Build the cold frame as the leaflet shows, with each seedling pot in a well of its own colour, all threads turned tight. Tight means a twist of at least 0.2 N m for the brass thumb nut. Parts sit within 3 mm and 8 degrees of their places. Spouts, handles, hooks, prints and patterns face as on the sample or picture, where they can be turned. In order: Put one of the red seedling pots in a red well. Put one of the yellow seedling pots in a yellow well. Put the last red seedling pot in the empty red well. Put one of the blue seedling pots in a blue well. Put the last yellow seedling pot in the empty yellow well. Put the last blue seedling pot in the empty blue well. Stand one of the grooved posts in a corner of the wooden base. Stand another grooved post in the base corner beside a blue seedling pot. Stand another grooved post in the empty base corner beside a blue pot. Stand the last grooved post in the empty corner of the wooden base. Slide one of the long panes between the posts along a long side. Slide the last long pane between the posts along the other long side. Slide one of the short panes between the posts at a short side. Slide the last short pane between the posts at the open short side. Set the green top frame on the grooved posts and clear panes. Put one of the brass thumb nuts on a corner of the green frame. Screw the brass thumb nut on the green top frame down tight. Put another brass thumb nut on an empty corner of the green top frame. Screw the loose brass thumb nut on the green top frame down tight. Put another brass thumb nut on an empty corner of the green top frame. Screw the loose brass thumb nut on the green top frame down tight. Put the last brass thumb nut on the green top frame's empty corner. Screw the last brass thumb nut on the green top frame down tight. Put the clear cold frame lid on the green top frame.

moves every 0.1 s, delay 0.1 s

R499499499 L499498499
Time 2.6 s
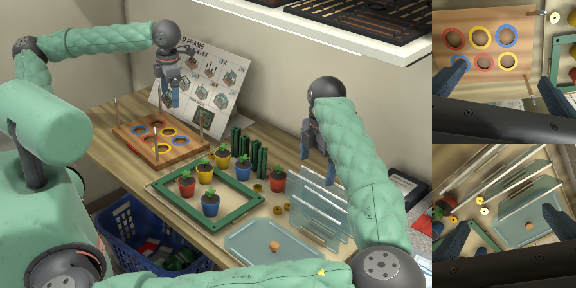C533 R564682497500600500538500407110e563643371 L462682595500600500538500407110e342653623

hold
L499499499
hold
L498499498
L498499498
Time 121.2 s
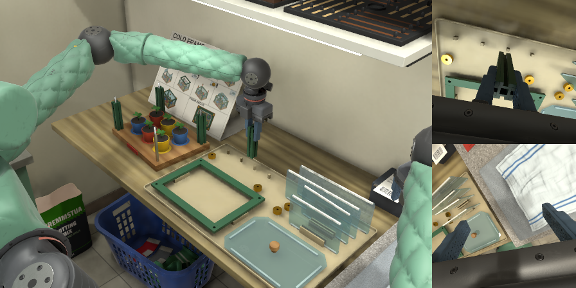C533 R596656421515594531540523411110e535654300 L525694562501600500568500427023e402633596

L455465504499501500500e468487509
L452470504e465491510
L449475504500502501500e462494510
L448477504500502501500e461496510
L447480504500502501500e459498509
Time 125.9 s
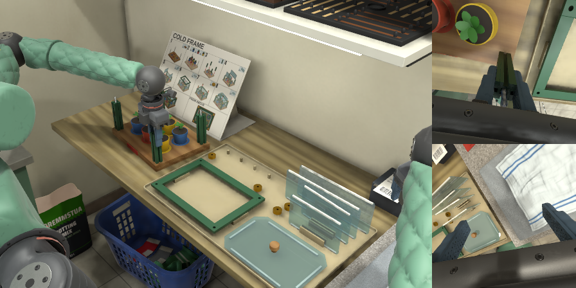C533 R596656421515594531540523411110e535654300 L452706567500600500562500422023e332644608

hold
L498499500500500500514
hold
hold
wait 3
L499494501
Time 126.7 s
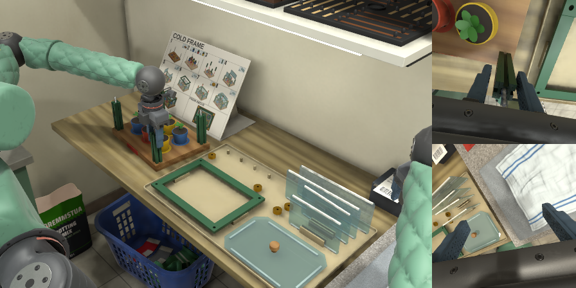C533 R596656421515594531540523411110e535654300 L452706567500600500562500422037e332644608

L499484501
L500470500e505487498
L502455498e506483498
L509450495e517478497
L521453490500502500500
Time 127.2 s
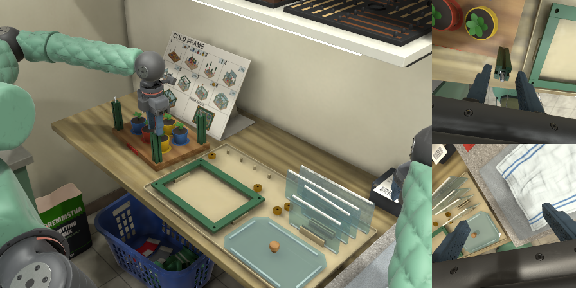C533 R596655421515594531540523411110e535654300 L453690566500600500562500422037e333638607

L534461484500505500500
L543474479500510500500
L548486477500514500500e560486496
L550494476500518499500e561489494
L548500477500519499500e560495492
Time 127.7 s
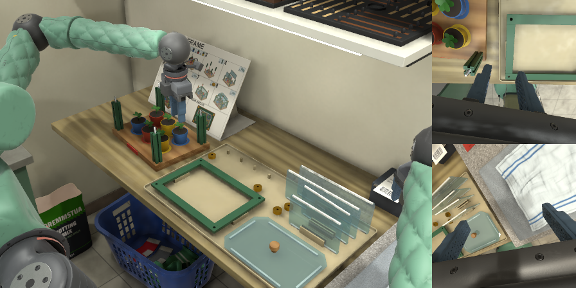C533 R596656421515594531540523411110e535654301 L477678556500600500545500411037e360628605

L548504477500519499500e561500491
L549506477500520500500e562502489
L549507477500520499500e560505487
L550509476500520499500e561507484
L549507477500519499500e558507482
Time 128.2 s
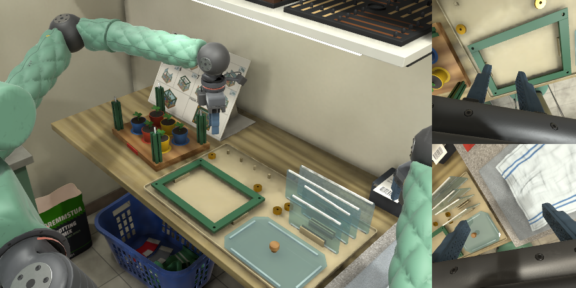C533 R596656421515594531540523411110e535654300 L506682543500600500508500400037e389628599

L548507477500520499500e557508480
L549507476500520499500e558510477
L549507476500520499500e556511475
L550507477500520499500e556512472
L549507478501519499500e553513471
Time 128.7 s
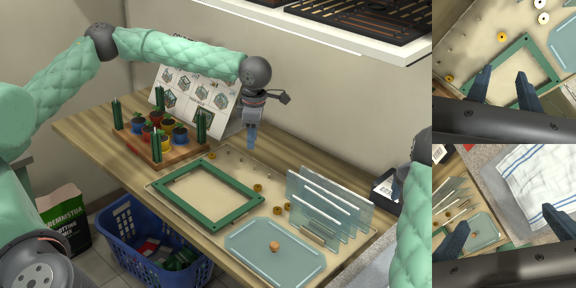C533 R596656421515594531540523411110e535654300 L533686531500600499471499404037e416631588

L549508477501519499500e553513468
L549507476500520499500e552513465
L549507476500520499500e551514462
L550507477500520499500e551516459
L549507478501519499500e549516456
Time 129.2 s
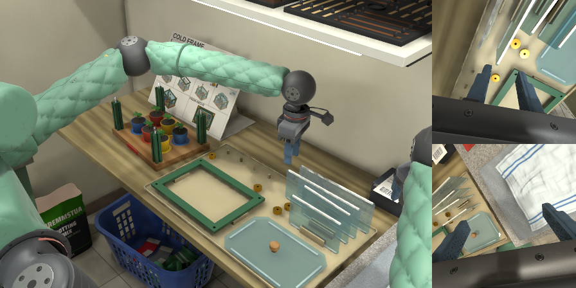C533 R596656421515594531540523411110e535654300 L557691520500600499443499418037e441636572

L549508477500516499500e549516452
L546508478500512499500
L539506482500507499500
L528506487501503499500
L514504495501501499500
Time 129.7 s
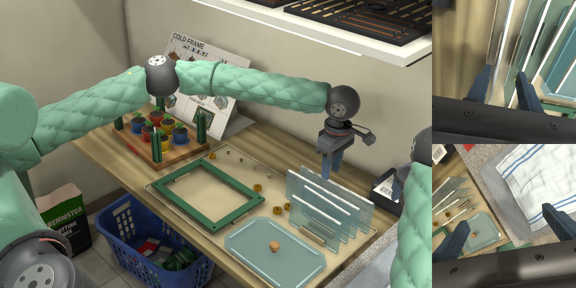C533 R596656421515594531540523411110e535653301 L580695509499600500428499431037e459642552

L504500499
hold
L498498500
hold
hold
